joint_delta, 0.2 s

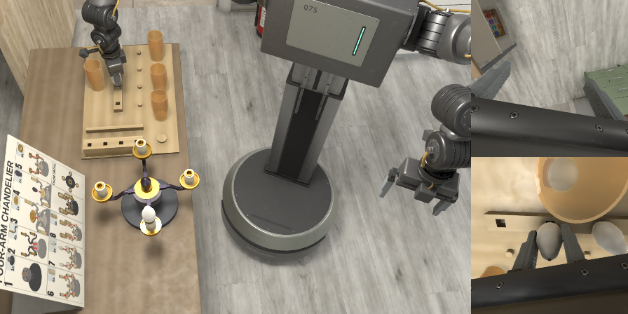R joints 85 102 -132 98 -43 -5 -49, 169 -663 68, 0 0 -100, -74 -67 0, 34. L joints 133 34 -123 105 -75 32 155, 506 290 444, 0 0 -100, 0 100 0, 110. Torso joints 896. Base. Camera 1109 33 1369, -52 -13 -85, -34 94 6

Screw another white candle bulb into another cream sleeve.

R462516569518468501502494 L501499500498499502499500 T498 B500500500
